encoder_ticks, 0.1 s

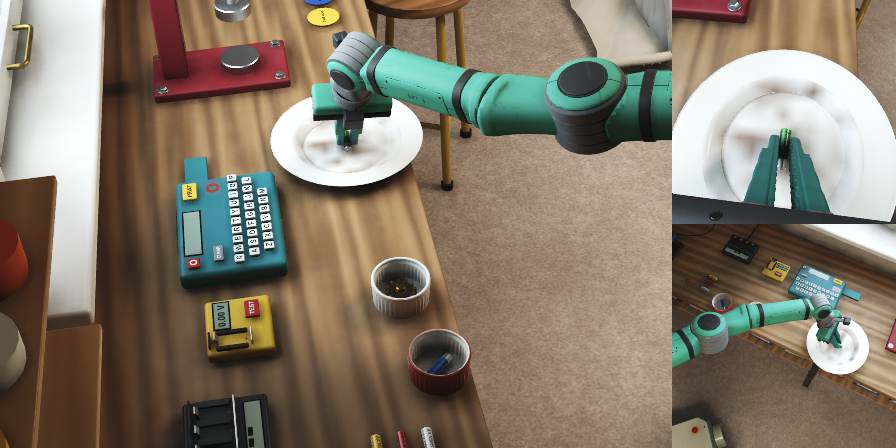R joints 66 75 81 28 87 60 50, 125 -878 826, -30 -35 -89, -68 73 -6, 13. Camera 1305 83 2049, -55 -47 -69, -61 79 -5
2798,2906,2967,2369,3035,2735,2616,13

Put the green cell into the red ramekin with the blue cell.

2799,2906,2967,2368,3034,2735,2617,9
